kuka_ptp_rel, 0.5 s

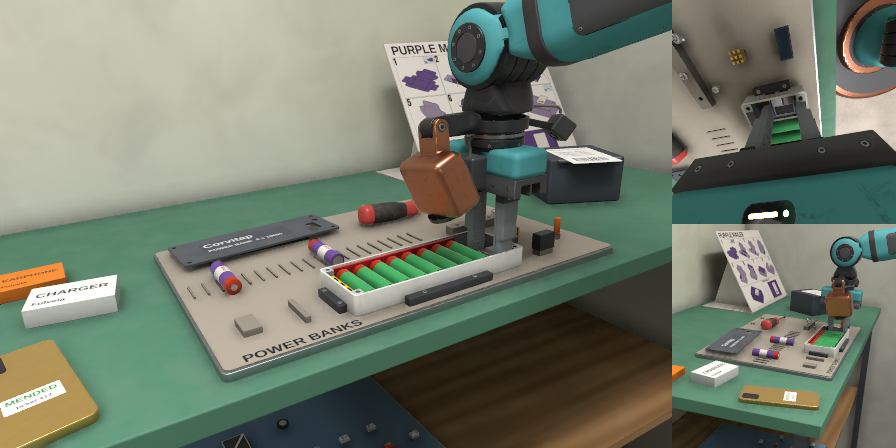R joints 1 -22 127 0 74 -89, 426 -6 880, 1 0 -100, -100 4 -1, 32. Camera 25 431 1106, 82 -47 -32, -51 -86 -5

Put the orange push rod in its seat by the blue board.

PTP_REL {A1 4.20, A2 -0.32, A3 -3.63, A4 0.00, A5 4.00, A6 -4.20}
GRIP(20.8)
